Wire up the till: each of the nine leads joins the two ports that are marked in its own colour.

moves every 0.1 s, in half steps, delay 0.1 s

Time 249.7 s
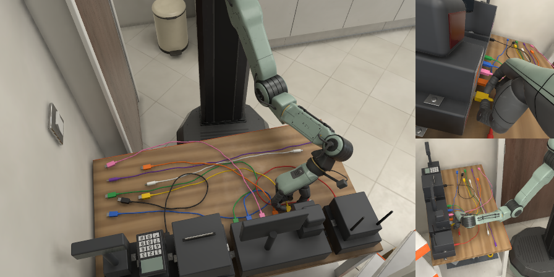C557 R560772355496592460400493495003t521541628i524571631m508554576r487552567e553742457

R500500498t500499500i499500500
Ri499500500
R500500500i500501500
hold
Rt500498500i500502500
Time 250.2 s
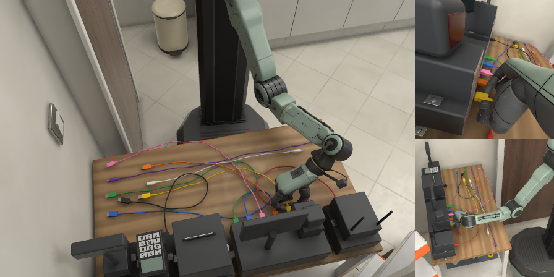C557 R560772355497592460400494494005t521539629i524573632m508554576r487552567e552743458

Rt500495500i500505499
Rt500494500i500505499
Rt500498500i500504500
Rt501501500i500501500m500499505r500498504
Rm500499507r500497507
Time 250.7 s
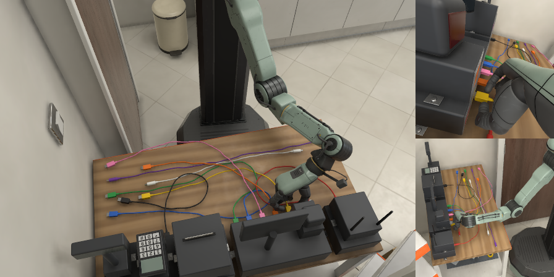C557 R560772355497592461400494494012t521534628i524578631m508554576r487552567e552743458

R496502506500492498500r500498506
R495502514500486496500i500499500m500500506r500499505
R495502518498482496500m500500505r500500504
R495502516498484496500m500500504
R496502510500490498500t501500500m500500503r500500503
